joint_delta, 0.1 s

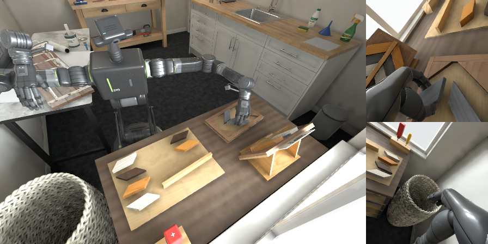R joints 144 75 -71 126 -74 109 -126, 327 -300 315, 0 0 -100, 100 0 0, 96, tips 15 -12 123, 21 106 124, 4 106 125, -13 107 122, -28 104 102. L joints 128 95 -113 74 114 -66 -48, 432 623 50, 0 0 -100, -92 39 0, 33, tips 15 -23 124, 24 -71 125, 7 -71 125, -10 -43 56, -22 -41 51. Torso joints 157. Base. Camera 1029 107 794, -65 20 -73, 26 96 3

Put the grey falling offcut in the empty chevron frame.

L498502499504499504501485t501484496i499508498m500508498r500500500l500500500 B500500500
